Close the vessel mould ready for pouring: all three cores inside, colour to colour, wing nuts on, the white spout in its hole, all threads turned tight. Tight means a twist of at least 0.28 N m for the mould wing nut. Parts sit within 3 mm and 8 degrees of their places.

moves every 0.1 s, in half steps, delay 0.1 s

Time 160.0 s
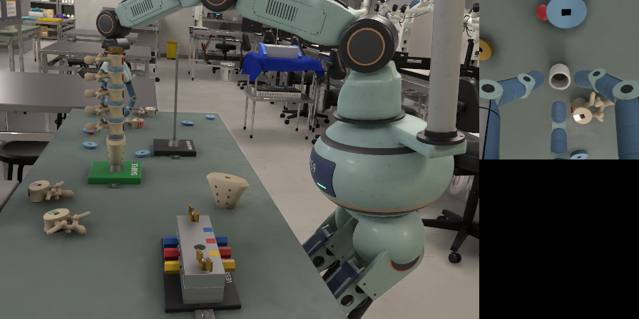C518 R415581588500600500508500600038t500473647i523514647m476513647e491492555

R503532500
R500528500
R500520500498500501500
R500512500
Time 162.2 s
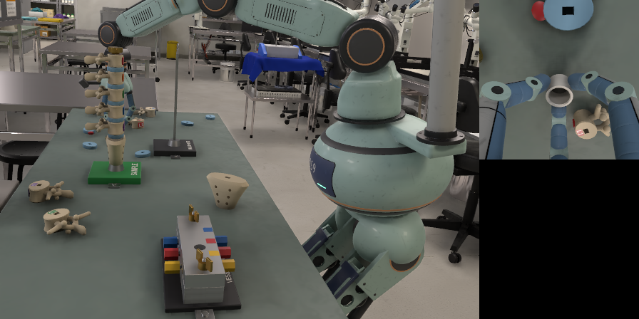C518 R416586588500600500508500600022t500481646i517509646m484509647e490494555

R498424484
R492420458499496498500
R488432433499492498500
R485456413499490498500
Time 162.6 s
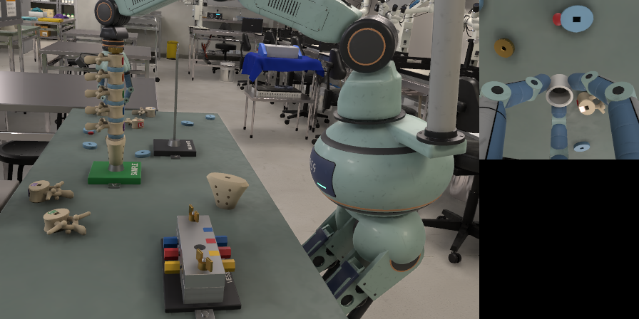C518 R415572581500600499506501600022t500481646i517509646m484509647e492486552

R481480398497486500500
R480496394494486499500
R480498394494486499500
R481500395497486500500
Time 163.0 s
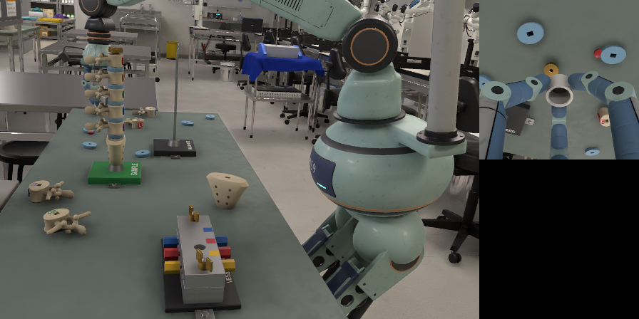C518 R410567556501600497494503600022t500481646i517509646m484509647e491479539

R481500395497486500500
R481500392494484499500
R481500395494486499500
R482502397496486501500
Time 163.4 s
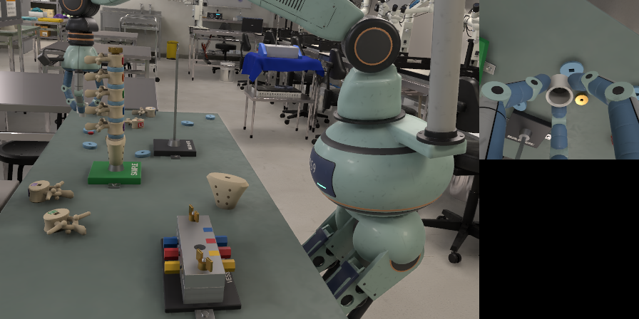C518 R407567535501600495484506599022t500481646i517509646m484509647e489480531

R482500397496486501500
R481500395496486501500
R481500395496486501500
R484500396496486501500
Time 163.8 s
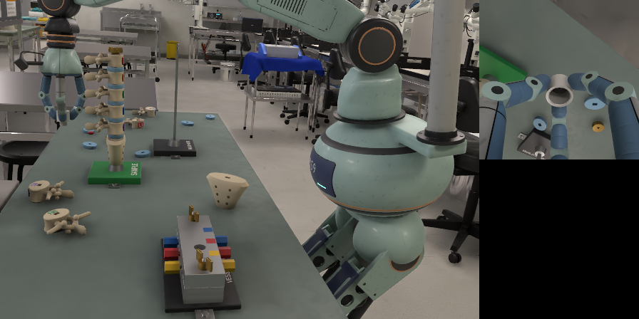C518 R403567512502600492474508596022t500481646i517509646m484509647e487485520

R487500393496486501500
R496500391496486501500
R506500391496484501500
R516500395496484501500
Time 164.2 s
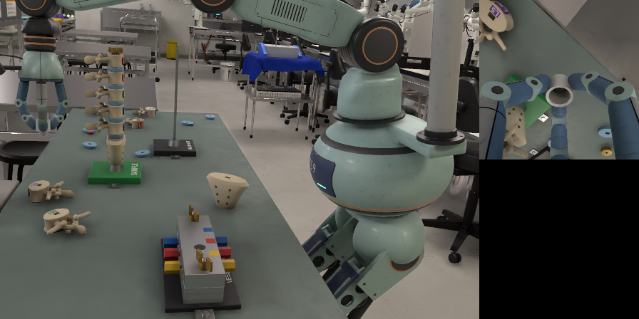C518 R402567488503599490463511592022t500481646i517509646m484509647e485493509

R529502398496486501500i489495495m511493495
R541500404496486501500
R552498408496486501500
R564498413496486501500
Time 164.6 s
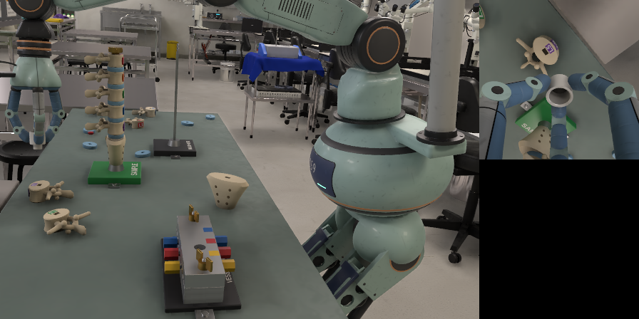C518 R412567463503599487451513586022t500481646i517510646m484509647e490486497

R572498423496486501500
R580498427496486501500
R583500431496486501500
R584500436496486501500
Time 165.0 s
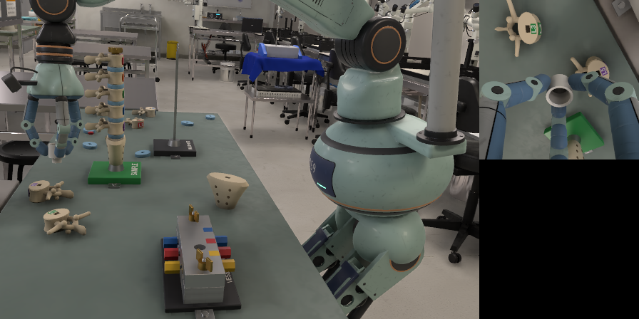C518 R429567447503599484442515580022t500481646i517510646m484509647e499472490

R584498436496486501500
R587498433496484501500
R586500437496484501500
R586500437496486501500
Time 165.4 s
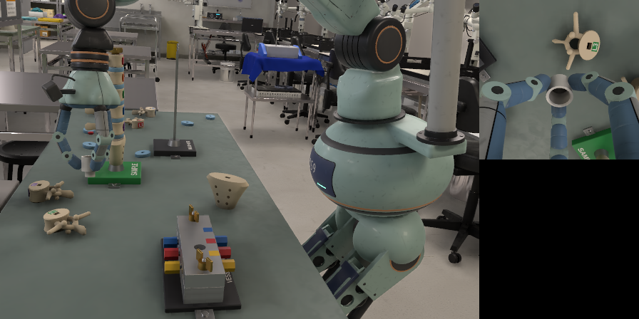C518 R446567434504598482434516574022t500481646i517510646m484509647e506464486

R584498436496486501500
R586500435496486501500
R587500436496486501500
R586498437496486501500
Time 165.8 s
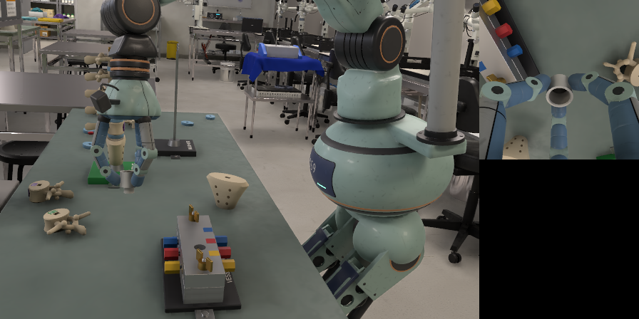C518 R465567420504598480427517566022t500481646i517510646m484509647e515457481

R586500435496486501500
R584502436495488504500
R580506439497490502500
R567514447497492500500
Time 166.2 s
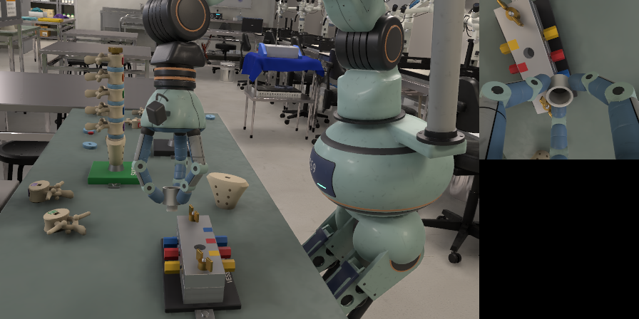C518 R484567407504597477420517558022t500481646i517510646m484509647e523453475

R547522460497494500500t500508497i489493495m511493494
R524522476
R510518490
R502512496
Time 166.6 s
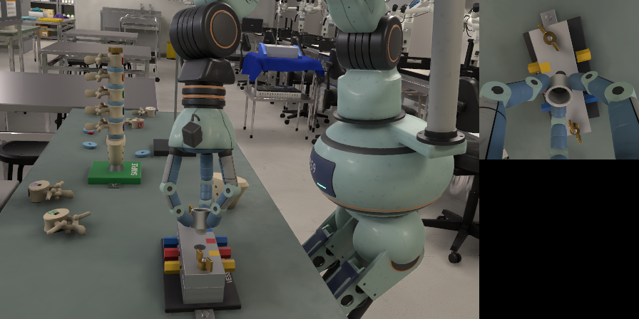C518 R493572399505597476418518555022t500481646i517509646m484509647e526455470

hold
R498500501
hold
hold
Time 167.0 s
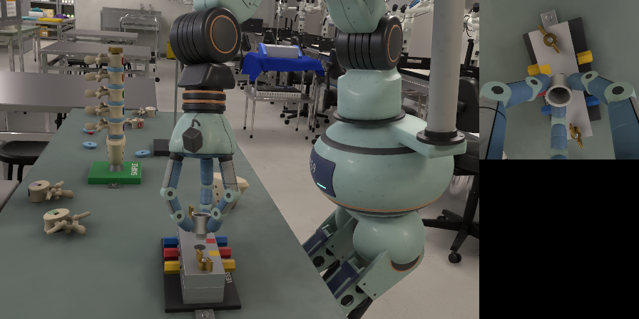C518 R493573399505597476418518555022t500481646i517509646m484509647e526456469

hold
R498508501
R497518502497500500500
R498518501
R500514500
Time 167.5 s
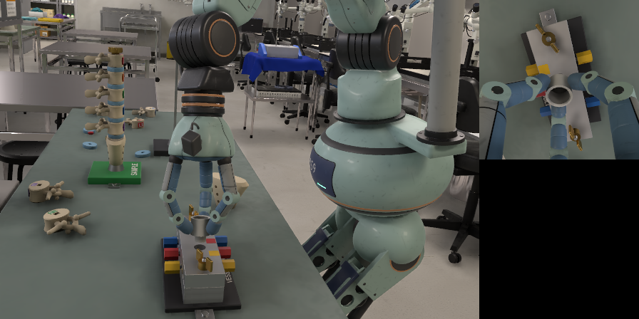C518 R493575399505597475418518555022t500481646i517509646m484509647e525457469

R501508502
R500506503
R498504504
R499502506
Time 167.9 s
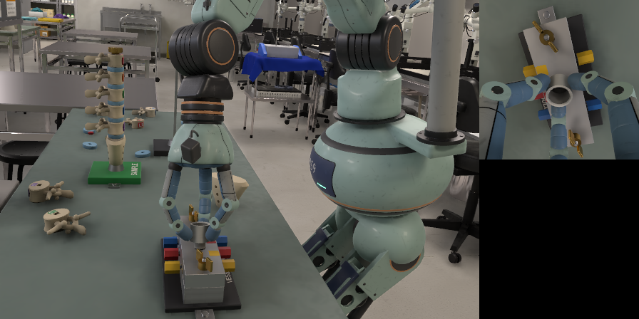C518 R493577400505597475418519554022t500481646i517509646m484509647e524458469

R501502502504500502500
R502506499510500503500
R501508494518498504500
R501508492525500503500
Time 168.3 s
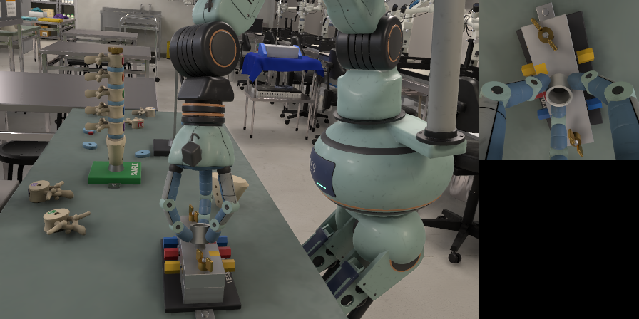C518 R493578400504598480418515555022t500480647i517509646m484509646e525459466

R503506490527500505500
R501504492523500507500
R501502494514500504500
R500502497506500501500
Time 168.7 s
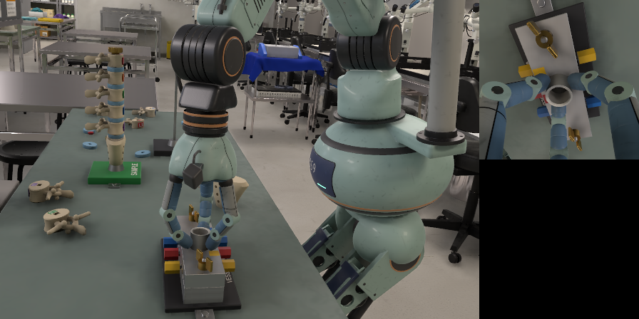C518 R493579398501600496417503556022t500480647i517509646m484509646e527464461

hold
hold
R500500500t500507497i491496496m508495496
R500498500t500502499i497499499m503498499
